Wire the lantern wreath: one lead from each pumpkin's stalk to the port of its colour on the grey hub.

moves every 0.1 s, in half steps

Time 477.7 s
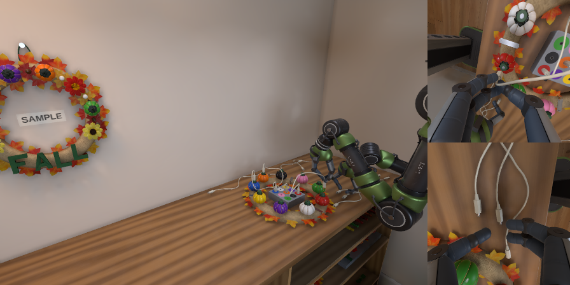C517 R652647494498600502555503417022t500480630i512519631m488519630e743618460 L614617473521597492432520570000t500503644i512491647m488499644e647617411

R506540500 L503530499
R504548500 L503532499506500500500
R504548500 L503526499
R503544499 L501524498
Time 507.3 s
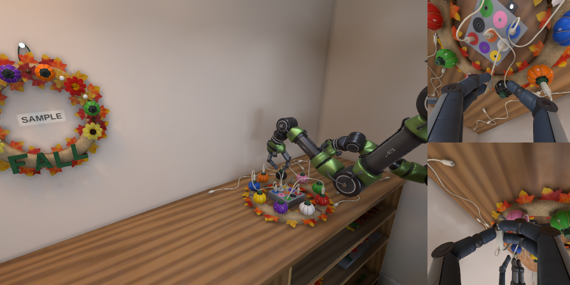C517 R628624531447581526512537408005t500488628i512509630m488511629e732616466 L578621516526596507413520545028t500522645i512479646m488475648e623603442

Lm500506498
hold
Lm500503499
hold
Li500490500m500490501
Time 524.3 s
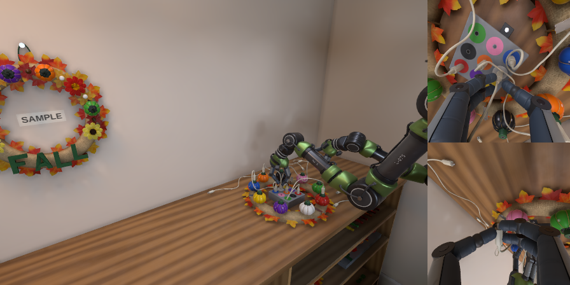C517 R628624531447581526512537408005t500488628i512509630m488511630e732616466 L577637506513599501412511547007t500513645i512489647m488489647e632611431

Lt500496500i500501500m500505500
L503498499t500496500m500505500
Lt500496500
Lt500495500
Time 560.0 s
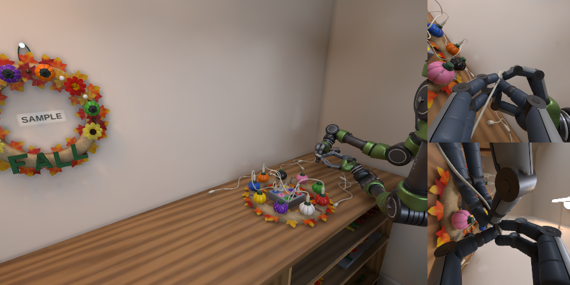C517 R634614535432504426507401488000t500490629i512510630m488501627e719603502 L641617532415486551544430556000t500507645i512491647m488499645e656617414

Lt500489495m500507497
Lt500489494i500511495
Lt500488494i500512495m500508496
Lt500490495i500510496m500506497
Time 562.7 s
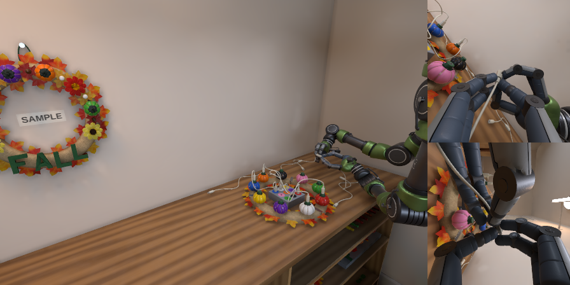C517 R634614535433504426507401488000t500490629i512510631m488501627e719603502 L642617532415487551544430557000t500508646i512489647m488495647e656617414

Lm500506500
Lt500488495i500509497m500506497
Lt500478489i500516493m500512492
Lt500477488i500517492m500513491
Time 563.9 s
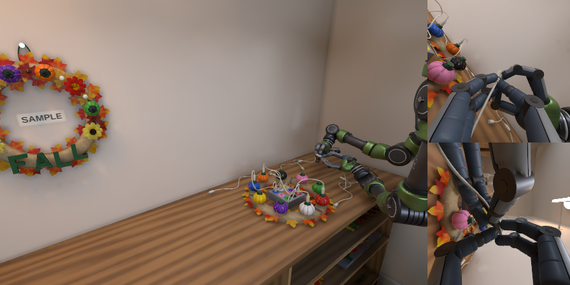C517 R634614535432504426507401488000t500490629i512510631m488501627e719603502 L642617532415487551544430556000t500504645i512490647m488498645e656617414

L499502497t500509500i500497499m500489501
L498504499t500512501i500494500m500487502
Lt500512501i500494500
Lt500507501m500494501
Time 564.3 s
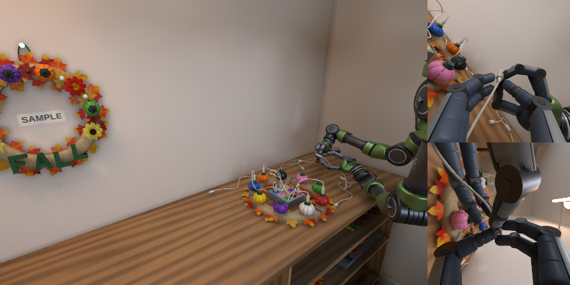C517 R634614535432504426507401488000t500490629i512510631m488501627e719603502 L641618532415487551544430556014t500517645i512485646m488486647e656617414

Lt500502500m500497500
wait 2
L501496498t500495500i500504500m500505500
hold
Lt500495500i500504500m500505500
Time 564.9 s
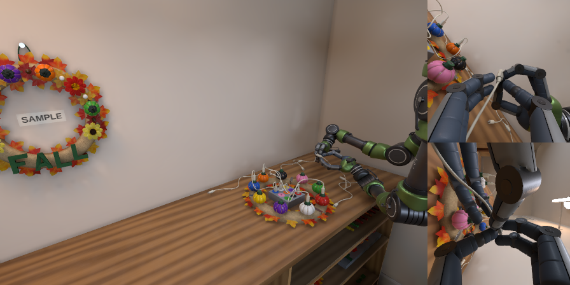C517 R634614535433504426507401488000t500490629i512510631m488501627e719603502 L641618533415486551544430556011t500514646i512486646m488487647e656617414

Lt500495500i500504500m500506500
L500498496t500495500i500504500m500505500
Lt500495500i500504500m500506500
Lt500495500i500505500m500506500
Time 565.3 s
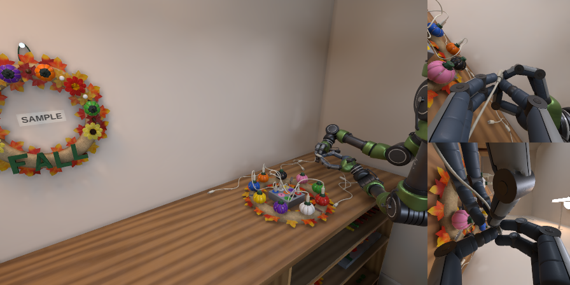C517 R634614535433504426507401488000t500490629i512510631m488501627e719603502 L641618532415487551544430556001t500509646i512489647m488493647e656617414

Lt500500499i500499500m500506500
Lt500498499i500502499m500502499
Lt500488495i500510496m500508496
Lt500478489i500518493m500515492
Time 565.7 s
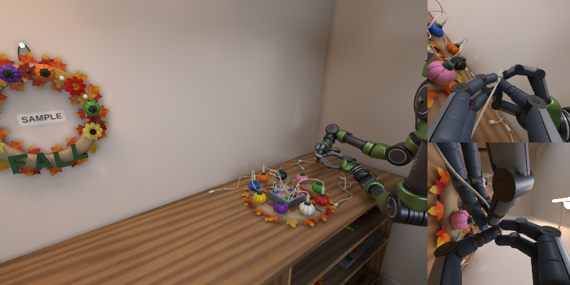C517 R634614535433504426507401488000t500490629i512510631m488501627e719603502 L641618532415486551544430556000t500507645i512490647m488498646e656617414

Lt500473484i500522489m500519489
Lt500475484
hold
hold
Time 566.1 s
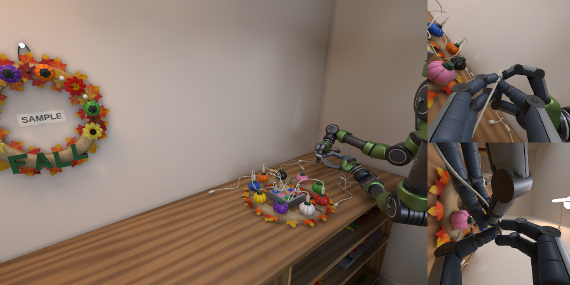C517 R634614535433504426507401488000t500490629i512510631m488501627e719603502 L641618532415486551545430556000t500505644i512491647m488501645e656617414

Rt500504498i500493496
Rt500500499i500499500m500499500
Rt500498500i500501500m500502500
Rt500497500i500503500m500503500
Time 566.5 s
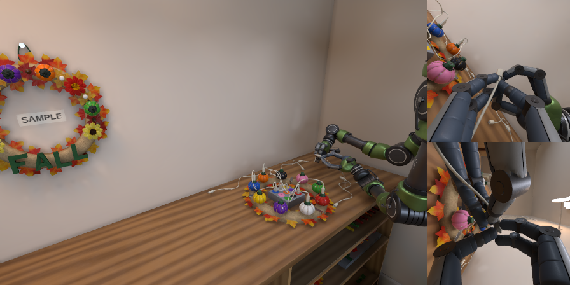C517 R634614535432504426507401488000t500489629i512510631m488501627e719603502 L641618532415486551544430556000t500504644i512491646m488501645e656617414

Rt500493500i500507500m500511501
Rt500492501i500508500m500515503
Rt500493500m500514503
hold
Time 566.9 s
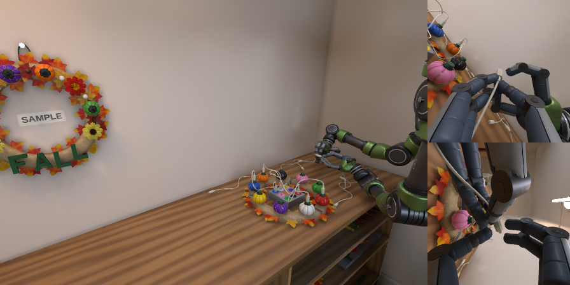C517 R634614535432504426507401488019t500481630i512518631m488515629e719603502 L641618532415486551544430556000t500504644i512491646m488501645e656617414

Rm500505502
hold
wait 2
R509498510i500500499
R526500532 L501498498
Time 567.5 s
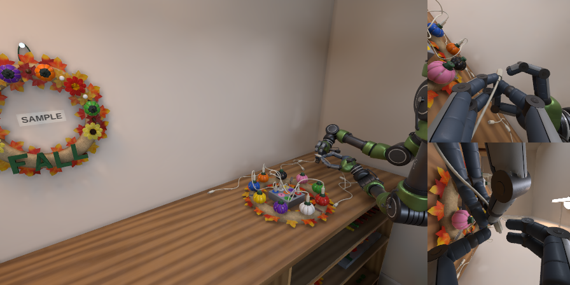C517 R634614536433504426507401488022t500480629i512519631m488519631e719603502 L641618532415486551544430556000t500504644i512491646m488501645e656617414

R538504548504498500500 L500498496498498495500
R543508548514492497500 L495496491495494485500
R538508538526486496500 L488494486494492474500
R531508524533482494500 L481492483493488465500
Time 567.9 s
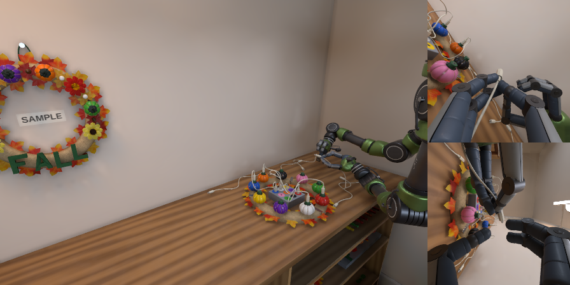C517 R640616543435509425506402483022t500480629i512519630m488519631e720600507 L640618532413493549539429558000t500504644i512491646m488501645e656617413

R524508514537480494500 L475492481493488460500
R518508508540478493500 L473490482492486456500
R517508505540478493500 L470490483491486455500
R516508504540478493500 L468490484491484453500
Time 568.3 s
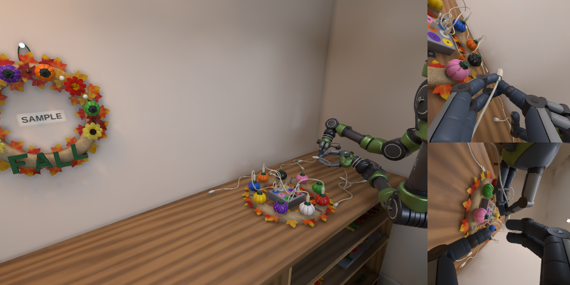C517 R643617545443524422506406467022t500480629i512519630m488519631e718599508 L637617529411512543521425563000t500504644i512491646m488501645e656617412

R514508502540478493500 L465490485489484452500
R513508501540478493500 L463490485489484452500
R512508498540478493500 L461490484489484452500
R512508498540478493500 L461490484489486452500
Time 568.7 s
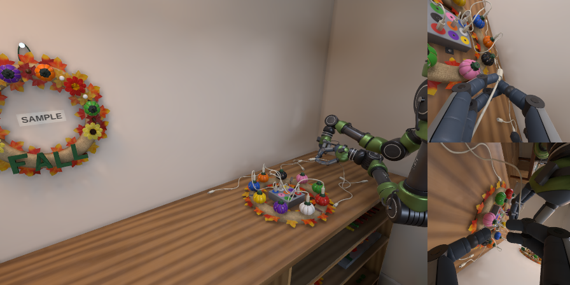C517 R646620546455545423508416446022t500480629i512519630m488519631e717599507 L630616526414540533493427568000t500504644i512491646m488501645e656617413

R512508496540478493500 L459492485491486453500
R512508496540478493500 L459492485491486453500
R510510496540478493500 L457492484489484452500
R509510495540478493500 L457492484489484452500
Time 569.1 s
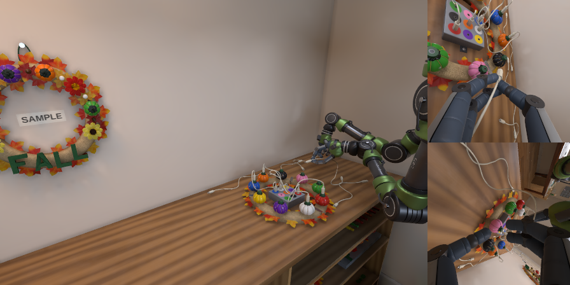C517 R648622546466563430513429430022t500480629i512519630m488519631e716600504 L624616524425562524469435570000t500504644i512491646m488501645e656617417

R509510495540478493500 L456492486489484452500
R509510493540478493500 L454494485489484452500
R511510494540478493500 L454494485491486453500
R509512493540478493500 L452494485491486453500
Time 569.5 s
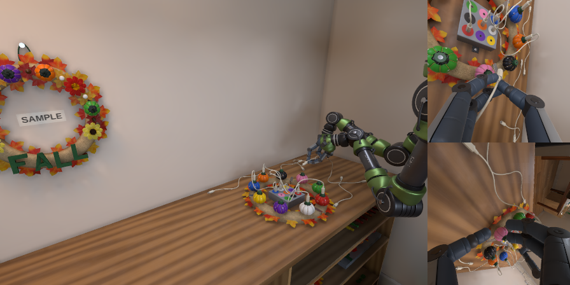C517 R650624546476578442520445419022t500480629i512519630m488519631e716603500 L617616522442580514448450569000t500504644i512491646m488501645e654615423

R509512493540480493500 L450496484491486453500
R509514493540480493500 L450496484489484452500
R509514493540478493500 L449498483489484452500
R510516491540478493500 L447498482489484452500
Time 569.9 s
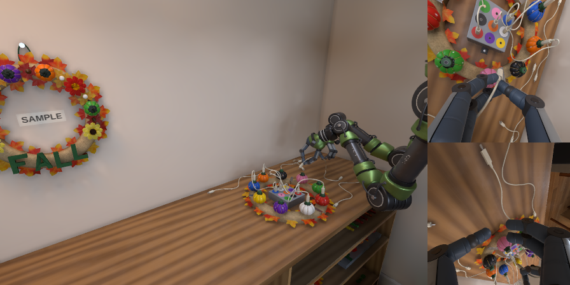C517 R651626545484588456526461412022t500480629i512519630m488519631e716606494 L611616520461592507433467567000t500504644i512491646m488501645e650613430

R510516491539478495500 L444500483489486452500
R508518490539478495500 L442502483491486453500
R511520489537478494500 L439506481491486453500
R509522489538478492500 L435510479491484453500
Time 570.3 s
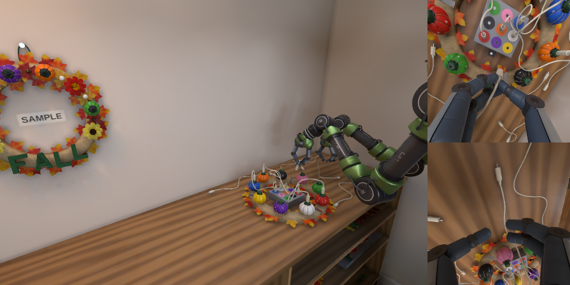C517 R653630545492597476538481409022t500480629i512519630m488519631e719609487 L601617517489599499421492561000t500504644i512491646m488501645e642610437

R510524491537480494500 L429518477490486457500
R510528491537480494500 L422528474492486462500
R510538491533484494500 L424544475494490472500
R510548491526486496500 L436562478
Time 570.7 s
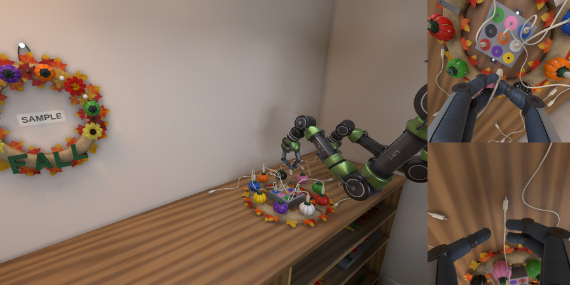C517 R654634544497600495547497412022t500480629i512519630m488519631e724613479 L590621513511599495418512555000t500504644i512491646m488501645e633607440

R508548492517490496500 L455562483
R507534494 L477544488
R504518495504498500500 L492520494500500500500
hold
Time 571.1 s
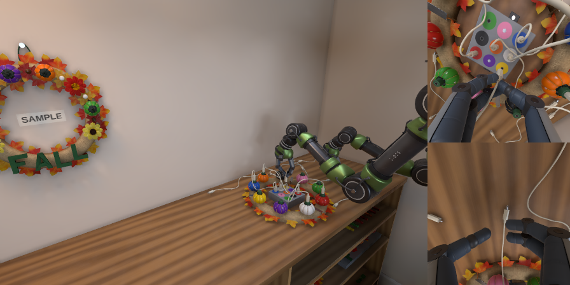C517 R655640543498600502551503414022t500480629i512519630m488519631e728615475 L584629511515599494417516554000t500504644i512491646m488501645e631608438

hold
hold
hold
R506508496500512500500 L503512497513500499500
R511520494500524500500 L505524498526500500500
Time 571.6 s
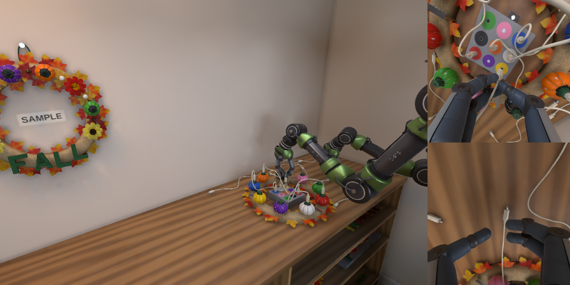C517 R655641543498600503550503413022t500480629i512519630m488519631e728615475 L584629511515599495418515555000t500504644i512491646m488501645e631608437

R515536489500534500500 L506530496526500500500
R518550488500536500500 L506526496
R518564488500528500500 L503522497
R515574489500518500500 L503520499503500499500
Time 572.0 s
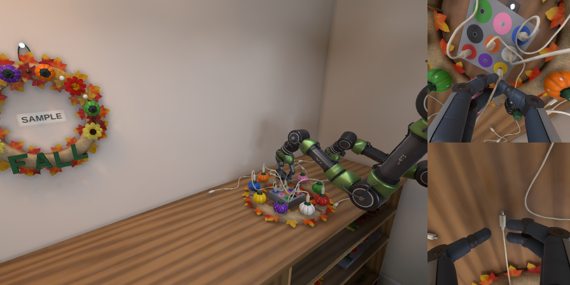C517 R658648542499600503533503406022t500480629i512519630m488519631e730615472 L585634511515599506418509556000t500504644i512491646m488501645e634611431

R512568492 L502514501
R507554494502504501500
R503532497
L501504498
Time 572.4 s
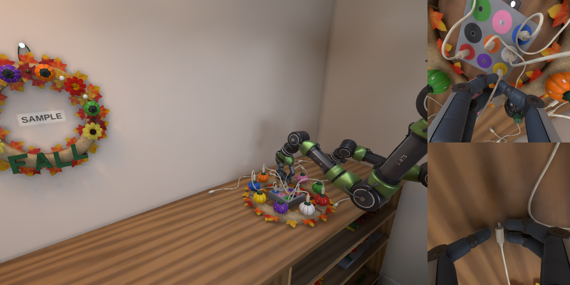C517 R659657541499600503530504405022t500480629i512519630m488519631e733616470 L585635511515599507418509556000t500504644i512491646m488501645e634611430

hold
hold
Rt500500501
Ri500501501
Rt500503501i500497501m500496501
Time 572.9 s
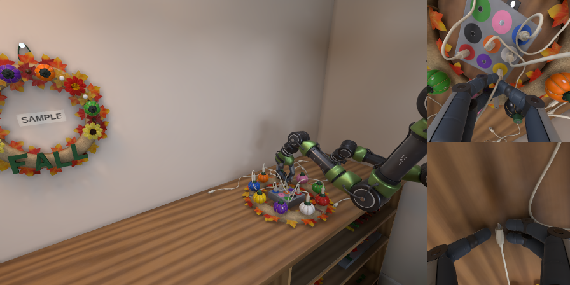C517 R659657541498600504530504405022t500480629i512519630m488519630e733616470 L585635511515599507418509556000t500504644i512491646m488501645e634611430

Rt500504501i500496501 L503510499
Rt500504500i500495500m500495500 L503518499497500501500
Rt500505500i500495500m500495500 L503528499
Rt500505500i500495500m500495500 L503534499
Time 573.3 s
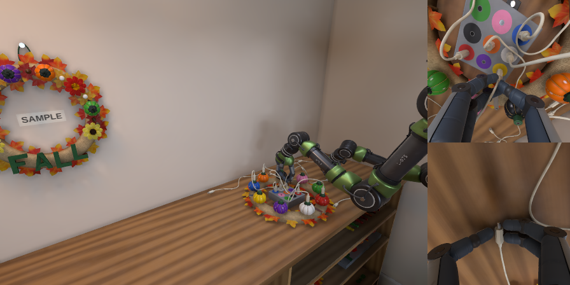C517 R659657541498600504530504405013t500484629i512514630m488514630e733616470 L585636511515599506418509556000t500504644i512491646m488501645e634611430

Ri500495500m500495500
Rt500499500i500495500m500500501
Rt500501499i500499499m500499499 L499512497
Rt500505497i500497498m500496498 L499502497
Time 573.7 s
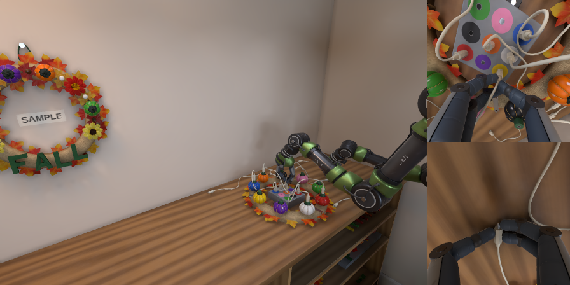C517 R659657541498600504530504405008t500486629i512510630m488511630e733616470 L585638511514599506417509556000t500504643i512491645m488501645e635611430

Rt500510495i500495497m500494497 L499496497
Rt500510495i500494497m500493497 L499492497
hold
Rm500492497 L501492498
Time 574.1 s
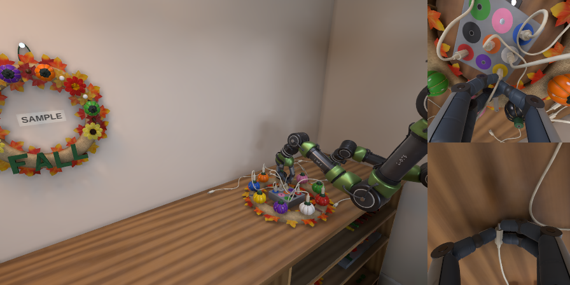C517 R659658541499600504530504405006t500488627i512510629m488511630e733616470 L585637511515599505418509556000t500503643i512492646m488501645e635612430

hold
Lt500484490i500518491
hold
hold
L501500498500500500500
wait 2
Li500517491
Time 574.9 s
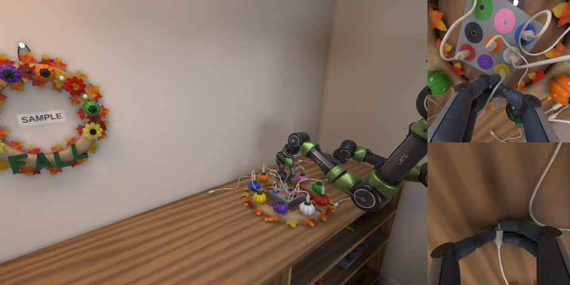C517 R659658541498600504530504405005t500488628i512510629m488511630e733616470 L586637511515599505417510556000t500497641i512496645m488502644e635612430

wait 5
Lt500488492i500514493m500512493
Lt500503500i500501498m500498499
Lt500521504i500487501m500482502
Lt500527505i500482502m500477503
Lt500529506i500483502m500479503
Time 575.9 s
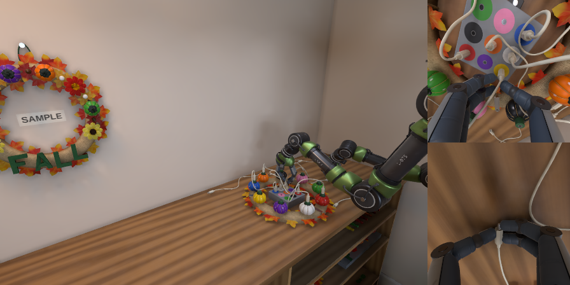C517 R659658541499600504530504405005t500488628i512510629m488511630e733616470 L586637511515599505417510556015t500516644i512483646m488485646e635612430

Lt500519503
L503498499t500505500
Lt500499500
Lt500497500
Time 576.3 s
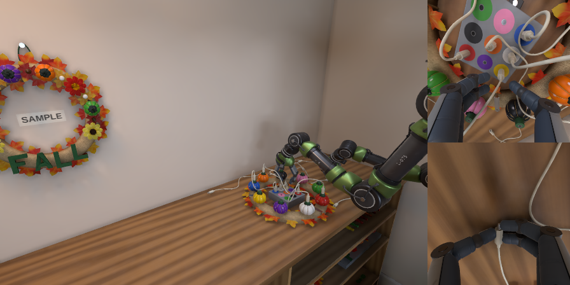C517 R659658541499600504530504405005t500488628i512510629m488511630e733616470 L586637511515599505418510556031t500526646i512477647m488478647e635612430

Lt500498500
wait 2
L500496500
L498490499
L496482500502500501500
L496472498
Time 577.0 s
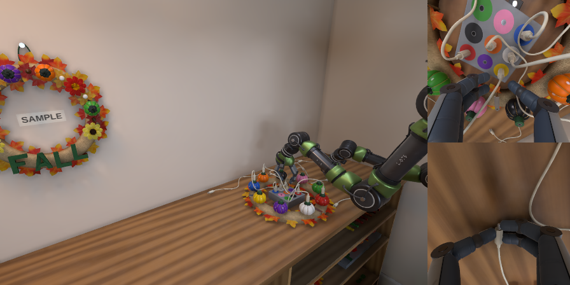C517 R659658541499600504530504405005t500488628i512510629m488511630e733616470 L585636511515599505418510556030t500525646i512477647m488477647e634611430

L498472499
hold
hold
hold
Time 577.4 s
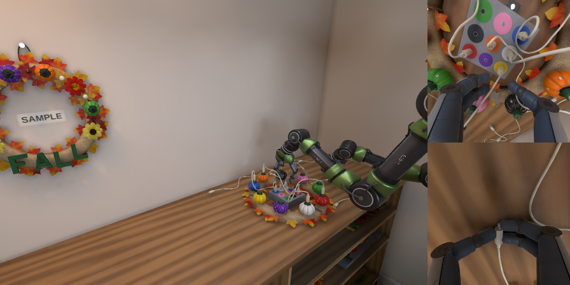C517 R659658541499600504530504405005t500488628i512510629m488511630e733616470 L585633511515599506417509556030t500525646i512477647m488477647e634611431

hold
hold
L501498498
L502498501
hold
L502498501
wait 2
R496476498501502503500
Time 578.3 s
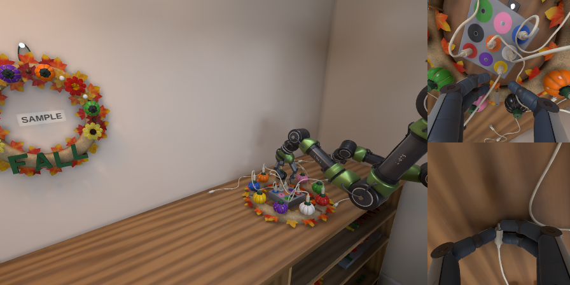C517 R659658541499600504530504405005t500488628i512510629m488511630e733616470 L585632511515599506417509556030t500525646i512477647m488477647e634611431

R489450500504504506500 L503494499
R479430504511510515500 L504476502
R474426504517514522500 L507452505
R470434505521518528500t500507497i500493496m500491495 L515434515500500500500
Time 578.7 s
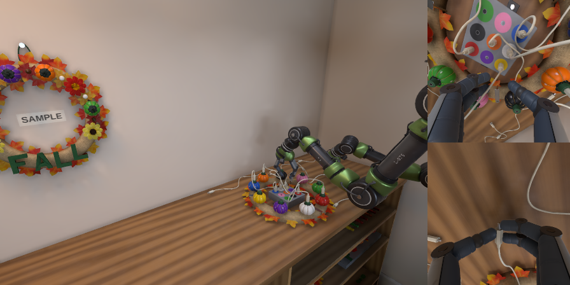C517 R655648542491599509524511404005t500488627i512510630m488511630e732616470 L586629512515599506417509556030t500525646i512477647m488477647e633611432

R467442506522520531500 L523424527499500497500
R466450508523520533500 L534422542499500491500
R465458507525522534500 L541426554500502485500
R465462507526522537500t500509496i500494498 L549434564498502478500
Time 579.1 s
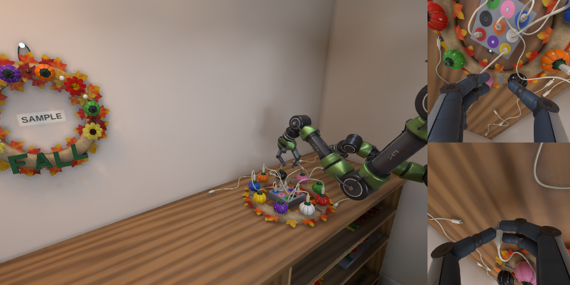C517 R650640543476594524509526404005t500488628i512509629m488511630e734617468 L591617518520598506418513556030t500525646i512477647m488477647e631607440

R465468505526522537500 L555440571499502471500
R465470505526522537500 L560450575499502465500
R467472506526522537500 L561458577499504461500
R467474506525522534500 L560468575499504461500
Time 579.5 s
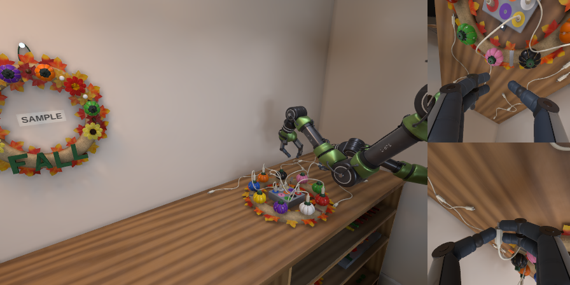C517 R644636545462584540491539409005t500488629i512509630m488511631e736617465 L600609531537593505423528557030t500525646i512477647m488477647e627599451

R465476505525522534500 L558474574499504461500
R465478507526522537500 L560480570499502461500
R464478504526522537500 L560486570500502459500
R465480505526522537500 L559492566500502459500
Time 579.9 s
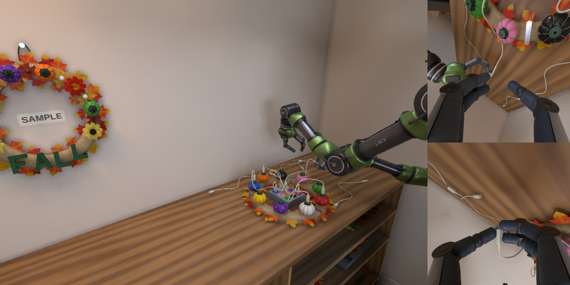C517 R638632546453569555472548417005t500488629i512509630m488511631e736617464 L609607542557582503432544558030t500525646i512477647m488477647e624592460

R465480505526522537500 L560498564499502461500
R465482505525522534500 L561506562499502461500
R467484506525522534500 L561514556500502463500
R468486504523520533500 L560528542502502470500
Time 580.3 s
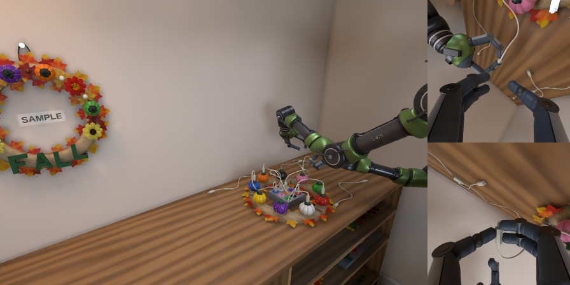C517 R632629548449552569453551428005t500488629i512509630m488511631e733617465 L619608552573569502444558559030t500525646i512477647m488477647e623586465

R472486504520518530500 L558538528500502478500
R480490500515512521500 L541534515501500487500
R489492500 L524522506500500494500
hold
